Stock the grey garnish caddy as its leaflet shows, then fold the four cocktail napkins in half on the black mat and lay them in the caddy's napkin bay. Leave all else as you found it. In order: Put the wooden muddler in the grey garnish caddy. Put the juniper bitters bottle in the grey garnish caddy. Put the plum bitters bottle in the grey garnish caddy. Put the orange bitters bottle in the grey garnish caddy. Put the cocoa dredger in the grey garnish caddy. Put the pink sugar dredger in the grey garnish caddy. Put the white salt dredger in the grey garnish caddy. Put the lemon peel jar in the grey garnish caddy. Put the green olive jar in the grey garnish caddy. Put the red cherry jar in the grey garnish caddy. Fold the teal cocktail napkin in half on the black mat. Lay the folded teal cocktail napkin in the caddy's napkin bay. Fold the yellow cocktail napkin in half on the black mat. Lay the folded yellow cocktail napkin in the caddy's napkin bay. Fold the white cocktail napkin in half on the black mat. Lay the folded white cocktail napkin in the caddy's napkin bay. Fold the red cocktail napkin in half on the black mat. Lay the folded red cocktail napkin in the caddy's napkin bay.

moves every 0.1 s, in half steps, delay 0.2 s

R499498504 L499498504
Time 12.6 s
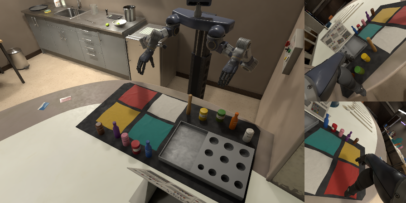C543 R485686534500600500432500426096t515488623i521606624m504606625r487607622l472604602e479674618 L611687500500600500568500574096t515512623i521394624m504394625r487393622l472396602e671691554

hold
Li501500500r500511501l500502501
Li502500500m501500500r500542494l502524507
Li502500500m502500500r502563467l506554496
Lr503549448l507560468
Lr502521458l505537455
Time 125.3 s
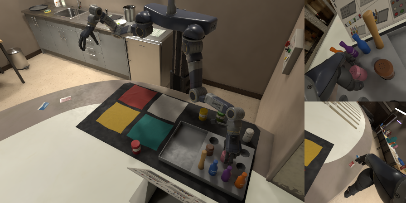C543 R384653562500600500432500426096t515488623i521606624m504606625r487607622l472604602e422656632 L594731389500600500513500599065t515493624i524414626m506413625r490460566l478461559e568700480

hold
L502484500t500504500i500496500m500496500
L504466501
L504444501t500503500
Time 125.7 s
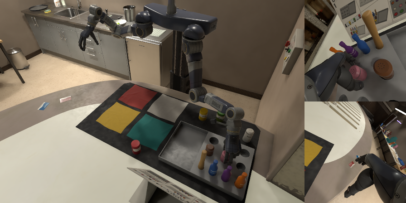C543 R384653562500600500432500426096t515488623i521606624m504606625r487607622l472604602e422656632 L594731389500600500513500599066t515494624i524413626m506413626r490460566l478461560e568700480

L502430500
L504426501
L507428505
L523442519500496500500
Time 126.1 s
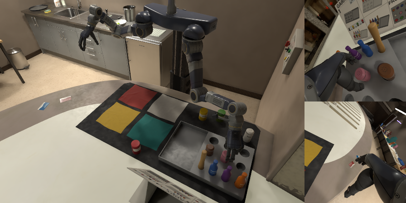C543 R384653562500600500432500426096t515488623i521606624m504606625r487607622l472604602e422656632 L594720389500600500513500599073t515497625i524410626m506409625r490460566l478461560e569698477

L540458534500490502500
L556476549500488502500
L564492559500486500500
L570500562500484500500
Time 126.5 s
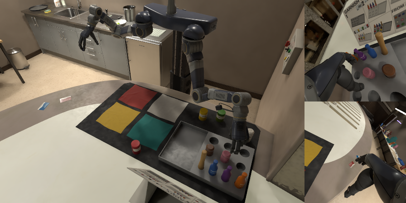C543 R384653562500600500432500426096t515488623i521606624m504606625r487607622l472604602e422656632 L600707394500600500508500600073t515497625i524410626m506409625r490460566l478461560e572696475

L568500560502486500500
L568500560502486500500
L566500559500484500500
L568500560500484500500
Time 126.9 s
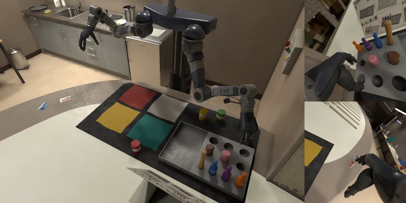C543 R384653562500600500432500426096t515488623i521606624m504606625r487607622l472604602e422656632 L613706405500600500499500600073t515497625i524410626m506409625r490460566l478461560e575698479

L566500559500486500500
L564500559500486500500
L561500554500486500500
L551510544500490500500
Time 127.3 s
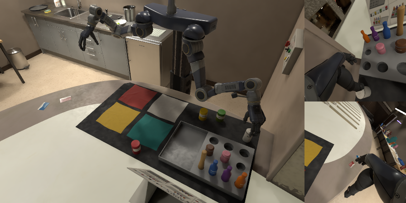C543 R384653562500600500432500426096t515488623i521606624m504606625r487607622l472604602e422656632 L628707418500600500487500599073t515497625i524410626m506409625r490460566l478461560e578699482

L537524531500492500500
L521538520
L508546510
L504540503
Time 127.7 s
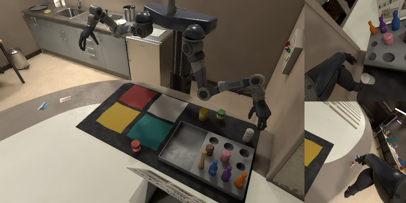C543 R384653562500600500432500426096t515488623i521606624m504606625r487607622l472604602e422656632 L639709427499600499479501598073t515497625i524410626m506409625r490460566l478461560e581699484

L502530502
L502516502
hold
hold
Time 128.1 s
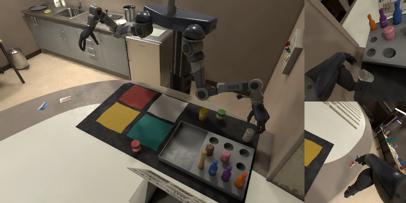C543 R384653562500600500432500426096t515488623i521606624m504606625r487607622l472604602e422656632 L640718428500600499479500598073t515497625i524410626m506409625r490460566l478461560e578702488

hold
L500510502
L500522502
L502532502502500500500
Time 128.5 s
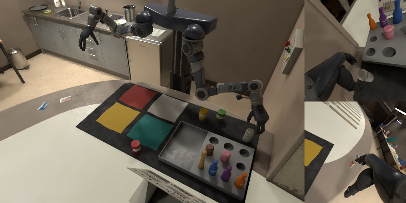C543 R384653562500600500432500426096t515488623i521606624m504606625r487607622l472604602e422656632 L640719428500600499478501598073t515497625i524410626m506409625r490460566l478461560e578702488

L504534503
L502538502
L502538502
L502530502
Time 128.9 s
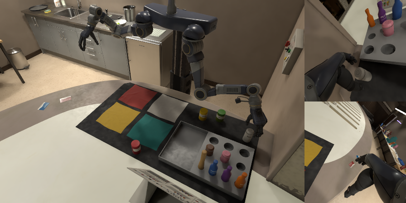C543 R384653562500600500432500426096t515488623i521606624m504606625r487607622l472604602e422656632 L640726428500600500478500598073t515497625i524410626m506409625r490460566l478461560e577703489

L502520502
L500510502
L500504502
hold
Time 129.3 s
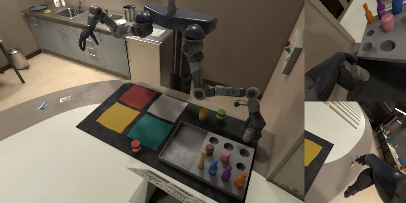C543 R384653562500600500432500426096t515488623i521606624m504606625r487607622l472604602e422656632 L640732428500600500478500598073t515497625i524410626m506409625r490460566l478461560e575704491

hold
Lt500495500i500504500m500505500
hold
Li500504500m500505500
Lt500496500i500504500m500505500
Lt500496500i500504500m500505500
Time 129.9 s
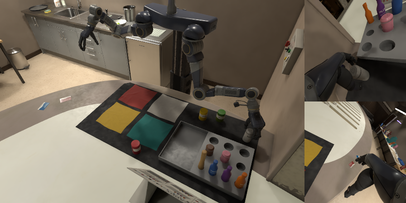C543 R384653562500600500432500426096t515488623i521606624m504606625r487607622l472604602e422656632 L639732428500600500478500598065t515493625i524413626m506414626r490460566l478461560e575704491

Lt500496500i500505500m500505500
Lt500496500i500505500m500505500
Lt500496500i500505500m500505500
Lt500496500i500505500m500505500
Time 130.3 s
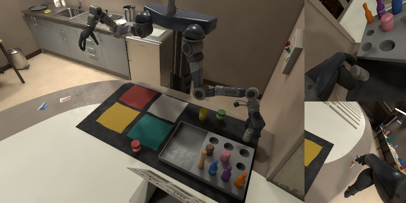C543 R384653562500600500432500426096t515488623i521606624m504606625r487607622l472604602e422656632 L639732428500600500478500598056t515489625i524418626m506419626r490460566l478461560e575704491

Lt500496500i500505500m500505500
Lt500496500i500506500m500505500
Lt500496500i500506500m500506500
Lt500496500i500506500m500503500
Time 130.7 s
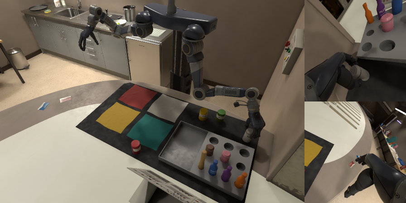C543 R384653562500600500432500426096t515488623i521606624m504606625r487607622l472604602e422656632 L639732428500600500478500598045t515485625i524424626m506425626r490460566l478461560e575704491

Lt500499500i500501500
Lt500491499i499504499m500504498r500500499l501499499
Lt501483497i499507498m500508497r500500497l501499497
Lt502478495i499510497m500510496
Lr500500497l501500497
Lt501479495i498511498m500511497r500500497
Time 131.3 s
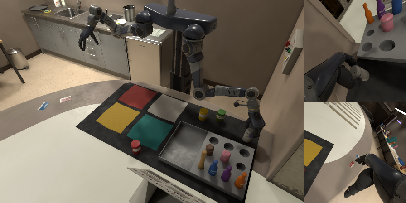C543 R384653562500600500432500426096t515488623i521606624m504606625r487607622l472604602e422656632 L640732428500600500478500598037t515481624i524430625m506429625r490460563l479460557e575704491

Ll500500498
Lr500500497l500500498
hold
Lr500499497l500499498
L502490502
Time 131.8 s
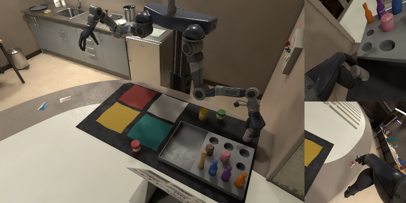C543 R384653562500600500432500426096t515488623i521606624m504606625r487607622l472604602e422656632 L640732428500600500478500598037t515481624i524430626m507429625r490460560l479460554e575704491

L502474502
L502452502r500499498l500499498
L502432502
L497424493
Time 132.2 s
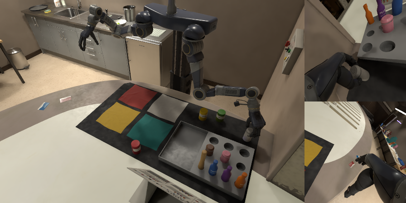C543 R384653562500600500432500426096t515488623i521606624m504606625r487607622l472604602e422656632 L640728428500600500478500598037t515481624i524430626m507429626r490459558l478459552e576703490

L490428480r500499499
L478446457500502500500
L467470435500506500500
L460488421500510500500
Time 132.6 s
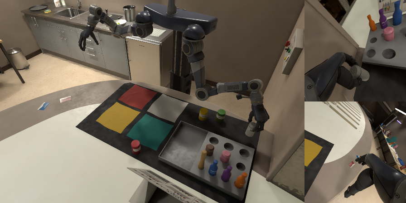C543 R384653562500600500432500426096t515488623i521606624m504606625r487607622l472604602e422656632 L638713425500600500478500598037t515481624i524430626m507429626r490458556l478459551e579700484

L455498414500510500500
L453500412500510500500
L453498412500510500500
L455498414498508500500
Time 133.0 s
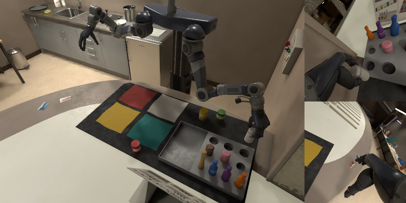C543 R384653562500600500432500426096t515488623i521606624m504606625r487607622l472604602e422656632 L630711409500600501484499599037t515481624i524430626m507429626r490458556l478459551e579697479

L456500419498508500500
L459502425498508500500
L467506437498508500500
L476518455
